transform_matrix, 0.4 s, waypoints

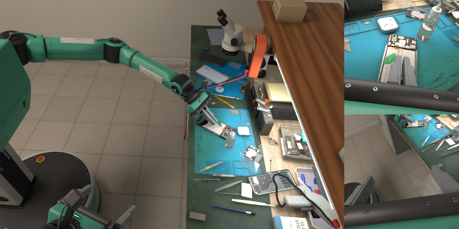R 604 -360 280, 31 77 -56, 93 -36 1, 110. L 894 125 33, 70 -45 -55, -54 -84 0, 4. Camera 761 -604 832, -4 69 -73, 100 6 0
right matrix: 0.192 0.933 0.306 0.604 0.530 -0.361 0.767 -0.360 0.826 0.015 -0.564 0.280; gripper: 0.110
left matrix: 0.466 -0.538 0.702 0.894 -0.300 -0.843 -0.446 0.125 0.832 -0.003 -0.555 0.033; gripper: 0.004

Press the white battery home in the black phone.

right matrix: 0.191 0.933 0.306 0.604 0.531 -0.361 0.767 -0.360 0.825 0.016 -0.564 0.280
left matrix: 0.467 -0.538 0.702 0.894 -0.298 -0.843 -0.448 0.124 0.833 0.000 -0.553 0.028; gripper: 0.000
